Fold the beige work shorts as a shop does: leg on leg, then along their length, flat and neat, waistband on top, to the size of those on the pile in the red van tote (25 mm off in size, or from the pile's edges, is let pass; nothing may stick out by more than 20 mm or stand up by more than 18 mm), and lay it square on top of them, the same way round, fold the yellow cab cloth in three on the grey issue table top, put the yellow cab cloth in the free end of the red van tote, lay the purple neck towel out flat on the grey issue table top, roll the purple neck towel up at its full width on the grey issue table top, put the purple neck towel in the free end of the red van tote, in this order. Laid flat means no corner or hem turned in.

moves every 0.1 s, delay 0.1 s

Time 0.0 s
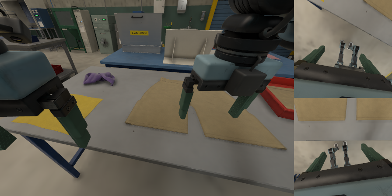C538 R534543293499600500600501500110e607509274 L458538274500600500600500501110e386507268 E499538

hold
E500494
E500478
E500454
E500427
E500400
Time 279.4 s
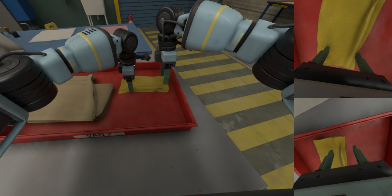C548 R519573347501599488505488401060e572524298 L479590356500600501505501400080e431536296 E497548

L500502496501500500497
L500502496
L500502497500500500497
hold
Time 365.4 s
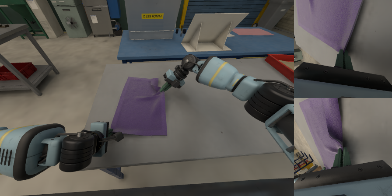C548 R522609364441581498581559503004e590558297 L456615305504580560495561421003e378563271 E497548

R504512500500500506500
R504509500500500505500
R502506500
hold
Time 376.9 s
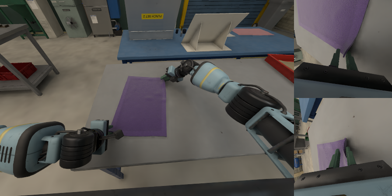C548 R529613398444570546579561503020e578563299 L456614307503580560495561421020e378563271 E497548

R518496497 L500492485494500500500
R523491494500500497500 L500485486491500501500
R523484492500500494500 L501478489488500501500
R520473486498498490500 L502470493488500501500e503474511
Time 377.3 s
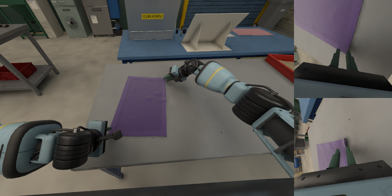C548 R535611396446570546580560503020e585562297 L456610302503584554495554416020e377560272 E497548

R515469481496497488500e525468497 L503468497489500501500
R508477487497498492500 L502478500
R503492495 L501492500497500500500
hold
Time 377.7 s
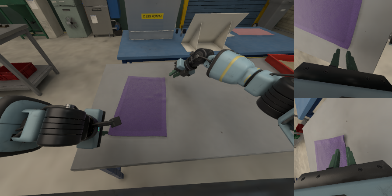C548 R541599391455579542587548503020e595551296 L457598301503591542494542409020e379550276 E497548

R499500500500500500500
hold
hold
hold
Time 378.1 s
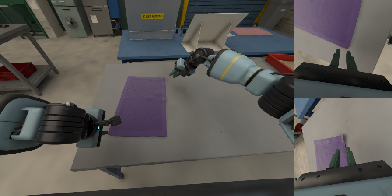C548 R541599390455579542588548503020e595551296 L457598300503591540494540409020e379550276 E497548

R500499501
Re501502501 L500499500e500503501
Re503505501 Le500505503
R500500500e504507501 L500499500e500506504
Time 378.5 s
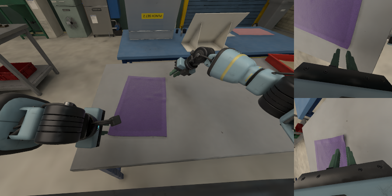C548 R541598390455579542588548503020e595550296 L457597300503591540494540409020e379549276 E497548

Re504507501 Le501507504
Re504508501 Le501508504
Re504510501 Le501509505
Re504510502 L500499501e501509505
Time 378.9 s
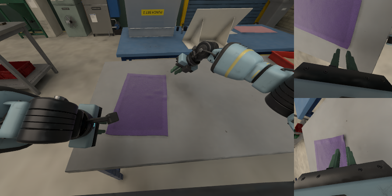C548 R541591388455579542588548503020e597546294 L457590298503591540494540409020e379546275 E497548

Re504511502 Le502509506
Re504511502 L500499501e502509506
Re503510502 L500500501e502509505
Re503509501 Le502508504
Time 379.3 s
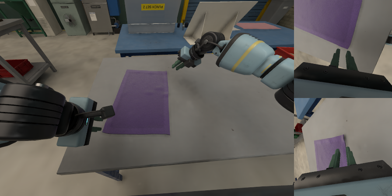C548 R541581385455579542588548503020e598542293 L457580295503591540494540409020e380540275 E497548

R500500500e502508501 L500500500e502507504
R500501500e502508501 Le502506503
R500502500e501506501 L500501500e501505503
R500501500e501505500 L500501500
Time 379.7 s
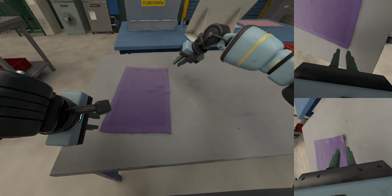C548 R541575384455579542588548503020e599539292 L457574294503591541494541409020e380537275 E497548

hold
hold
hold
hold
hold
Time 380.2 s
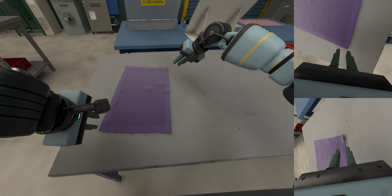C548 R541574383455579542588548503020e600539291 L457573294503591540494541409020e380537275 E497548

B501501499
B503506494
B507513487
B512521479
B516527474
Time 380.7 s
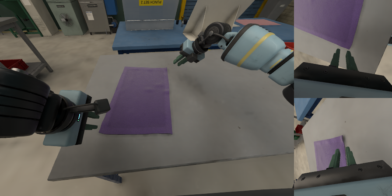C548 R541574383455579542587548503020e600539292 L457573294503591541494541409020e381537274 E497548

B518530471
B517530471
B515527473
B512521479
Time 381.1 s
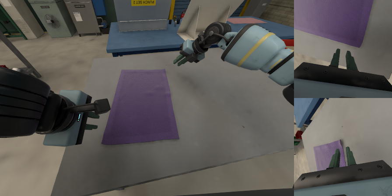C548 R541574383455579542588548503020e600539292 L457573294503591540494540409020e381537273 E497548

B508513487
hold
hold
hold
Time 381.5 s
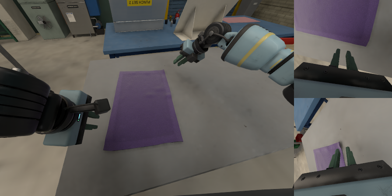C548 R541574383455579542588548503020e600539291 L457573294503591540494540409020e381537275 E497548

hold
hold
hold
hold
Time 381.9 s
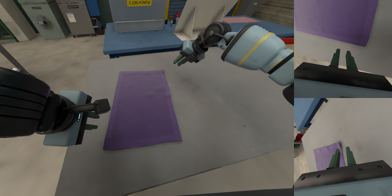C548 R541574383455579542588548503020e600539291 L457573294503591540494541409020e381537275 E497548

R499499495499501499518 L501500499500500500518
R497498491498503499500 L503500499499500500500
R496497488498504498500 L504500499499499500500
R496498487498505497500 L504500499498499500500
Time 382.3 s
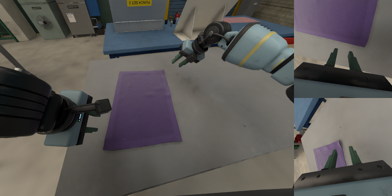C548 R540574381457580542588547500038e601539291 L458573293503592540494540408038e381537275 E497548

R495497485497505497500 L505500498
R494497484497505498500 L505500498498499500500
R495497483497505497500 L505500498
R495497482496506497500 L506500498498499500500
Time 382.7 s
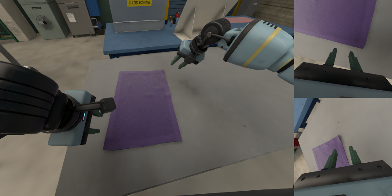C548 R538573375463583541590544492038e603536290 L460573293502593537496537407038e383536277 E497548

R494496480496507497500 L506500498498499500500
R494497479496507496500 L506500498498499500500
R493496478496507496500 L506500497498499500500e508496505
R493497478495507496500 L506500497498499500500e507492504
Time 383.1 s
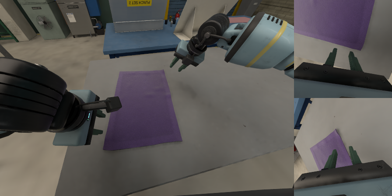C548 R535571366472587540590538480038e604532289 L463573292502594535497535406038e386536280 E497548

R493497477495508496500 L506500498497499500500e507489503
R493497476495508496500 L507500498497499500500e508490504
R493497475495508496500e495488501 L507500497497499500500e506493504
R494498475495508495500 L506500497497499500500
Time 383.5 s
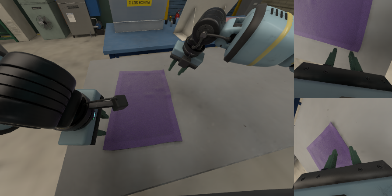C548 R532569356482591536589531467038e603528289 L465572290501595531498531405038e389532281 E497548

R494496475495509495500 L506500497497499500500
R494499474494509495500 L506501497497498500500
R493498474495509495500 L506500498498498500500
R494499474495509495500 L506500498498499500500
